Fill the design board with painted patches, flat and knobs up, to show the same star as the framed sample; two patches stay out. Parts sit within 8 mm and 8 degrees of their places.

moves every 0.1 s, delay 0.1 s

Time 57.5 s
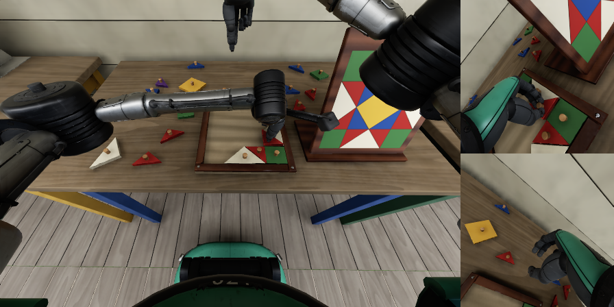C557 R503550381500600500505500600028t515525625i524569625m507568625r490540566l479539559e559522295 L532590322499600499457499410005t515463624i524442625m506445625r490458557l478459553e436545293 E500544

L503506497
L503504498
L502502499
L501501499
hold
hold
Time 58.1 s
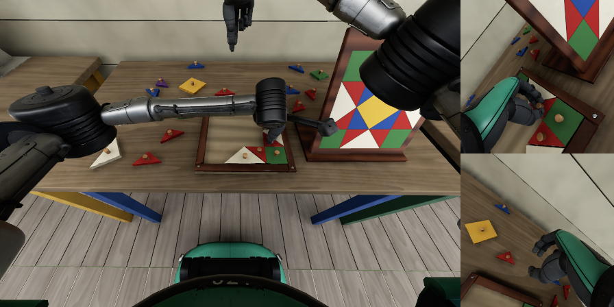C557 R503550381500600500505500600028t515525625i524569625m507568625r490540566l479539559e560522295 L533592321499600499457499410005t515463624i523443625m506445625r490458557l478459553e437546293 E500544

L500501499t500497499i500502499m500502499
Lt501500500i501500500m500501500
Lt500501500i500499500m500499500
Lt500502500i500498500m500498500
Lt500503500i499497500m500497500
L500500499t500504500i500497500m500496500
L500491499t500511500i500490500m500488500r500501502l500501502
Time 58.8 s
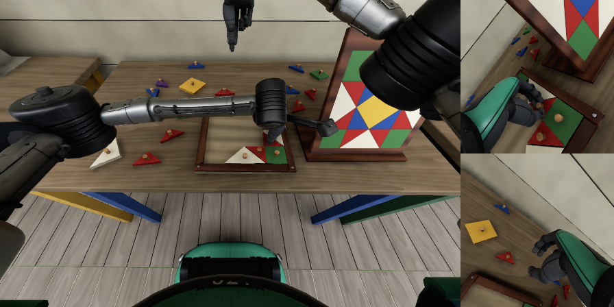C557 R503550381500600500505500600028t515525625i524569625m507568625r490540566l479539559e559522295 L533592321499600499457499410009t515466624i523440625m506442625r490458557l478459553e437546293 E500544

L499481500t500513500i500488500m500486500r500501504l500501504
L493474500500499500500t500508500i500492500e495486502
L483476499500498500500t500502500i500498500m500497500l500500503e486487500
L464484497500496500500m500502500r500500502e469492495
R498500499500499500500 L447492496500494500500i500502500r500500502l500500502e454497488
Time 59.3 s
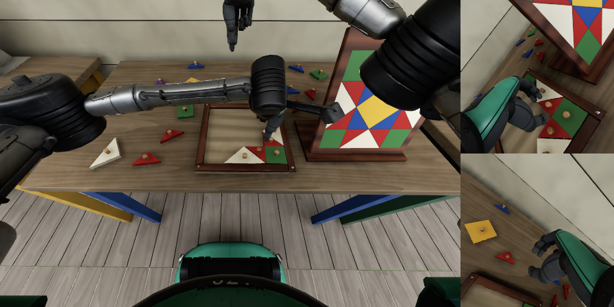C557 R503550381500600500505500600028t515525625i524569625m507568625r490540566l479539559e559522295 L523582320499600500460499408030t515476624i524431625m506431625r490459562l478460557e431541293 E500544

R491504496500495500500 L433498495500492500500e441499480
R481508491500490500500 L426499495500491500500r500500502e436499472
R471517486500484500500 L423500495500491500500r500500502e434498463
R462525482500479500500 L422500495500491500500l501501501e436496454
R456534479500475500500 L422500494499490500500e439493446
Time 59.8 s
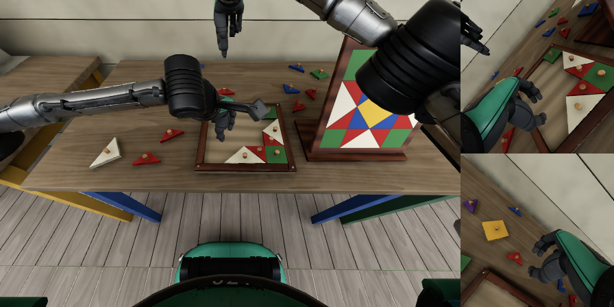C557 R493556376500600500484500599028t515525625i524569625m507568625r490540566l479539559e559525296 L491581318500600501473501404029t515475624i524432625m506432625r490459565l478460559e400540277 E500544

R453541477500473500500 L422500494499490500500r500501501e445491439
R452545476500472501500 L423500494499491500500e453487434
R453546477500473501500 L423500495500491501500r500501501e461484430
R457544479500475501500 L423500495500491501500
R462540482500478500500 L423500494500490500500
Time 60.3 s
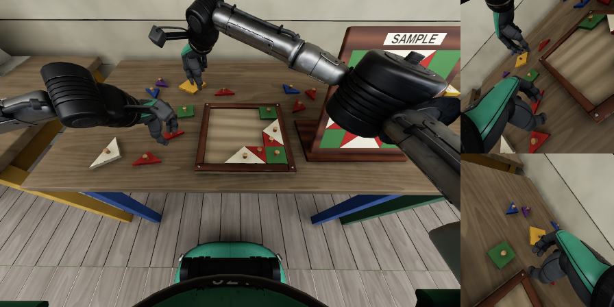C557 R470578365501600500442500581028t515525625i524569625m507568625r490540566l479539559e552537295 L452581315500600500489500401029t515475624i524432625m506432625r490460566l479461559e377534244 E500544

R471533486500483501500e483512497 L422500494500490500500
R479524490500488501500e488503498 L424501495500491500500
R490512495e495499500 L430507496500492500500
R496504498500498500500 L439514496500493500500
R501500501 L454518497500494501500
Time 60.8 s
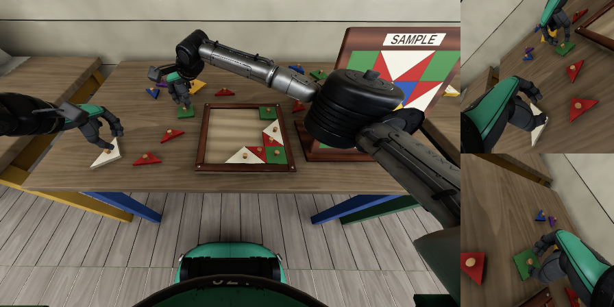C557 R460588360500600500428500569028t515525625i524569625m507568625r490540566l479539559e547540294 L416584313501600500503500400029t515475624i524432625m506432625r490460566l479461559e374526214 E500544

L469517498500496501500
L485511499
L495504499500499500500
hold
hold
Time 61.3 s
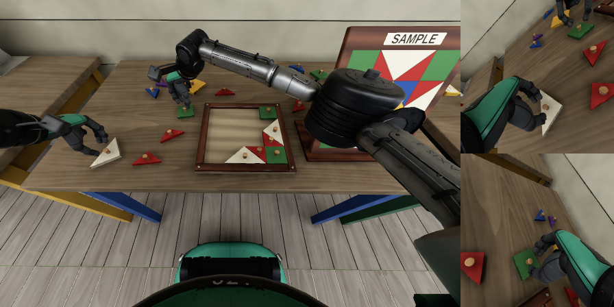C557 R460588361500600500428500569028t515525625i524569625m507568625r490540566l479539559e547540294 L408589312500600500507500400029t515475624i524432625m506432625r490460566l479461559e375525211 E500544

hold
hold
hold
L501500500
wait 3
R499507499t500506500i500496500m500495500e500499500 L500499500
R499514499e499499500
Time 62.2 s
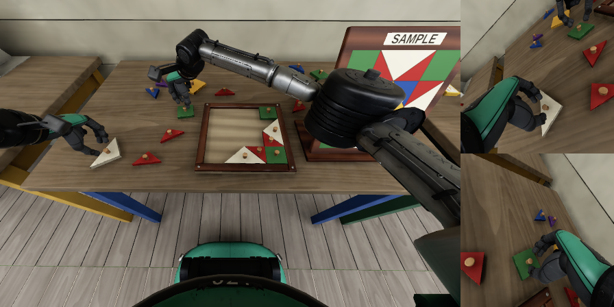C557 R460588361500600500428500569028t515526625i524569625m507568625r490540566l479539559e547540294 L408589312500600500507500400029t515475624i524432625m506432625r490460566l479461559e375525211 E500544

R499516500i500496500m500495500e498501499
R499512500t500505500i500496500m500495500
Rt500505500i500496500m500495500 L500500500
Rt500505500i500496500m500495500
Rt501506500i500496500m500495500
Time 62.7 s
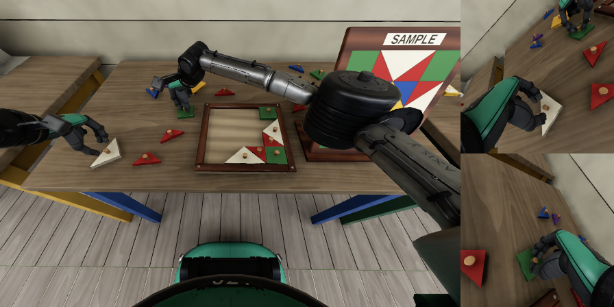C557 R460594361500600500428500569012t515533625i524562625m507560625r490540566l479539559e546541294 L408589312500600500507500400029t515475624i524432625m506432625r490460566l479461559e375525211 E500544

Rt500501500i500496500m500495500
Ri500496500m500500499
Ri500495500m500500499
Ri500495500
R500500500i500495500
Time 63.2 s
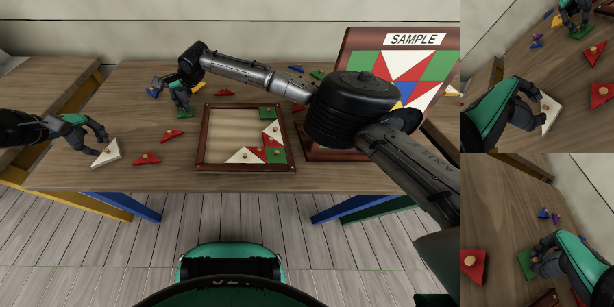C557 R460594361500600500428500569008t515534625i524556626m507558625r490540566l479539559e546541294 L408589312500600500507500400029t515475624i524432625m506432625r490460566l479461559e375525211 E500544

R500493500t501506498i500499499m499498499
R501485499t501510497i499498498m499496498r500500498l500500498
R504479494t501509498i499499499m500497499r500500497
R509477487500501500500t501505498l500500497
R517476475500503500500t500504499r500500497
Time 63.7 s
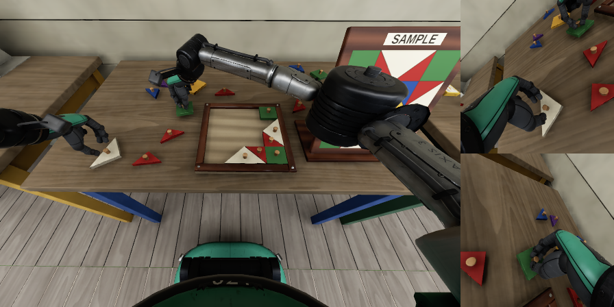C557 R461588359500600500428500570005t515537624i524556625m506558625r490540564l479540558e550538295 L408589312500600500507500400029t515475624i524432625m506432625r490460566l479461559e375525211 E500544

R524477463500504500500t500505499i499496499r500500497l500500498
R531483451500505500500t500506499m499496499l500500498
R535490443499506500500t500507498r500501498l500501498
R537496439499506500500r499501498l500501498
R537498440499506500500m500497498l500501498
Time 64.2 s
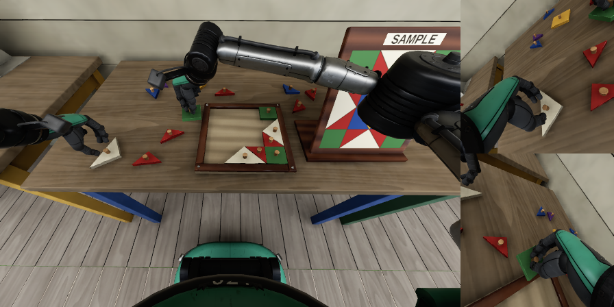C557 R474580338500600501434499575005t515536625i524555626m506557625r491540560l479540555e575535293 L408589312500600500507500400029t515475624i524432625m506432625r490460566l479461559e375525211 E500544

R535500444499506500500r500501498l500501498
R531501450498505499500e533498487
R524505462498504499500
R516508474
R508508486499501499500
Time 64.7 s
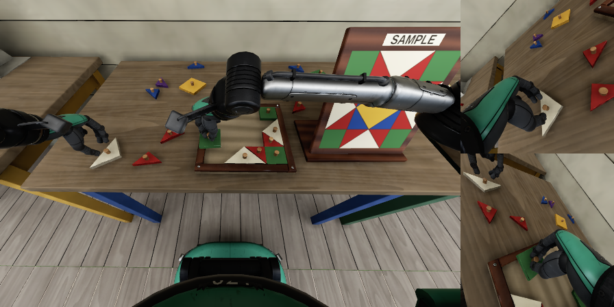C557 R489581314499600501441499581005t515536624i524555626m506557625r490542558l478541552e591536288 L408589312500600500507500400029t515475624i524432625m506432625r490460566l479461559e375525212 E500544

hold
hold
hold
R500500500
R500503500498501501500
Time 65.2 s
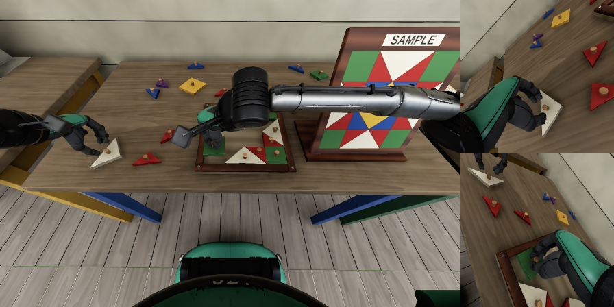C557 R491582312500600500441500581005t515536624i524555626m506557625r490542558l478541552e591536287 L408589312500600500507500400029t515475624i524432625m506432625r490460566l479461559e375525211 E500544

R501507500494503502500
R501510500493504502500
R501511500
R500511499
R500510500
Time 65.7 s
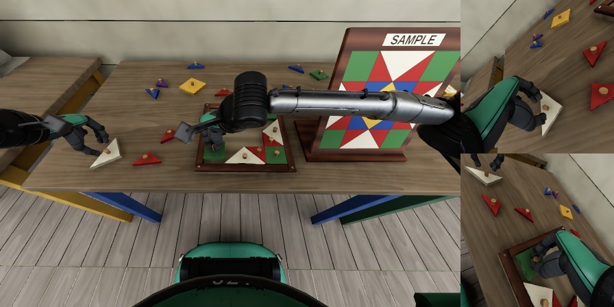C557 R491587311498600493445505583005t515536624i524555626m506557625r490542558l478541552e592539287 L408589312500600500507500400029t515475624i524432625m506432625r490460566l479461559e375525211 E500544

R499509499
R498507497
R498506495
R498504496
hold
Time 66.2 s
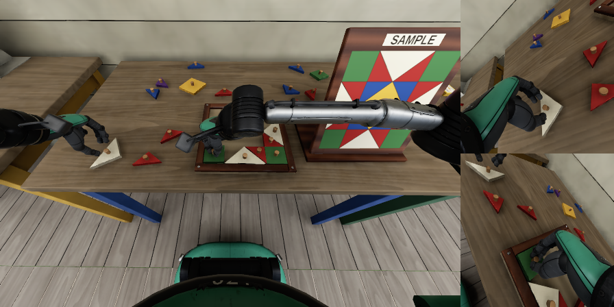C557 R490591310498600493445504583005t515536624i524555626m506557625r490542558l478541552e591541287 L408589312500600500507500400029t515475624i524432625m506432625r490460566l479461559e375525211 E500544

R499501499
hold
R500501499499500500500
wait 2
R500502499t500505499m500498500 L501507500t500499500m500502500
Rt500502500i500499500m500499500 L502514500t500496500i500503500m500504500
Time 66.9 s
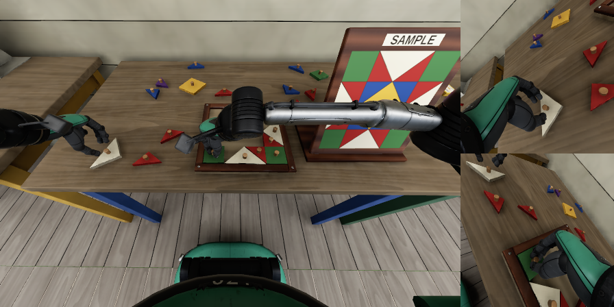C557 R490591310498600493445504583005t514536624i523555625m506557625r490542558l478541552e591541287 L408589312500600500507500400029t515475624i524432625m506432625r490460566l479461559e375525212 E500544

Rt500499500i500501500m500501500 L502516500m500504500
Rt500499500i500502500m500502500 L502512500m500504500
Rt500498499i500503500m500503500 L501506500t500497500i500503500m500504500
R500501499t500498499i500504500m500503500 Lt500497500m500504500
R500492499t500494500i500509501m500507501r500500501l500499501 Li500503500m500505500
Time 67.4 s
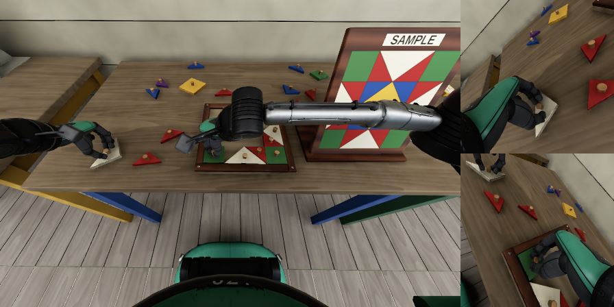C557 R490591310498600493445505583008t514534624i523556625m506558624r490542558l478541552e591541287 L409595312500600500507500400019t515471624i524436625m506438625r490460566l479461559e374525213 E500544

R500482500t501491500i501515500m500513501r500500503l500500503e501489502 Lt500497500i500503500m500505500
R503476500501495500500i500512500r500500504l501498505e505485500 Lt500497500i500503500m500505500
R509478498501490500500i500506500m500504500r500500504 Lt500497500i500503500m500505500
R520486495501481500500t500499500i500501500r499500503l500500502 Lt500497500i500503500m500505500
R532493492501475500500i500499500l500500502 L500498500t500497501i500503501m500505500
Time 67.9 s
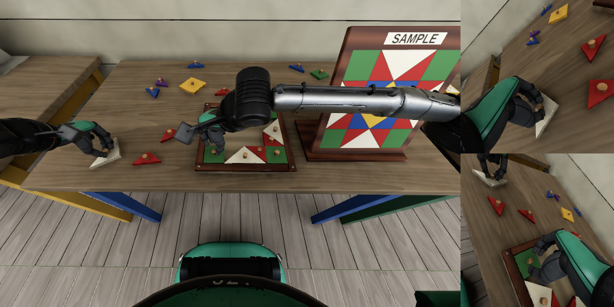C557 R492582309498600494437504578030t515525624i523570625m506570625r491541562l479539557e596536285 L409595312500600500507500400010t515467624i524440625m506444625r490460566l479461559e375525213 E500544

R547499489501472500500r500500502 L500491500t500502501i500503501m500499500
R559500486501473500500i500499500 L501483500t500502500i500505500
R568500484501478500500l500500501 L507478502500502500500t500495498i500502499m500502499
R572500483501485500500r500499501 L514477505499505500500t501491498m500505499r500500498l500500498
R573500483500491500500 L527475511499510500500t501492498r500500497
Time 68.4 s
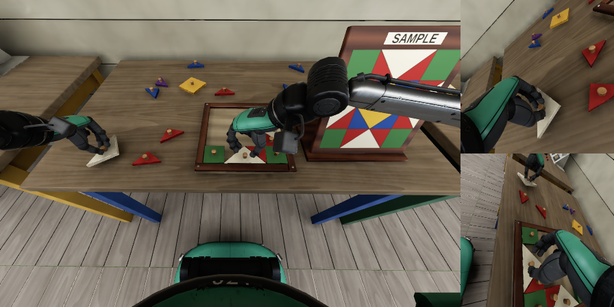C557 R519581303501600497411502545028t515525624i524568625m506569625r490541565l479540559e621535259 L410588313500600500506500400007t515467624i524443626m506446625r490460566l479461559e374525213 E500544

R574501484500496500500 L540475516500515500500t501495499i499501499m500502499l500500497
R575501485500500500500r500500501 L553483521500519500500i499504498r500500497
R575500486500503500500 L560493525500522500500t500496499i499505498r500499498l501499498
R575500487500506500500e503485425 L564499527500524500500r500499498
R575500488500509499500e496490432 L564500527501524500500i499504499m500501500r500499498l500499498e513514561
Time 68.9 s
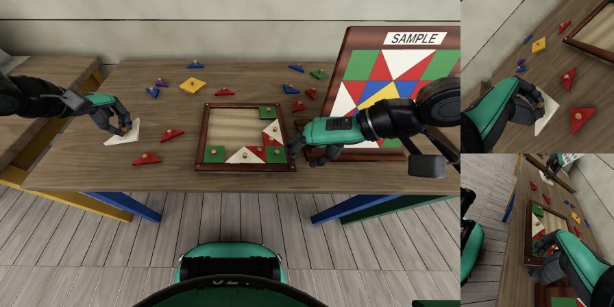C557 R556581296500600499410500543028t515525624i524568625m506569625r490541566l478540559e631528219 L434580323500600499476499403004t515464624i524441625m506449624r490460562l479460556e375532236 E500544

R575501489500511499500 L564500527501523500500t501495499
R575501491500512500500 L564499526501523500500t501494499i499505499m500502500r500499498
R576501493500514500500 L564500526500524500500t501494498l500499499
R576500495499515499500e490499471 L564499527500524499500t501493498r499499498l500499498
R575500498499517499500e493501481 L564500527501523499500i498506498m499502499e541506552
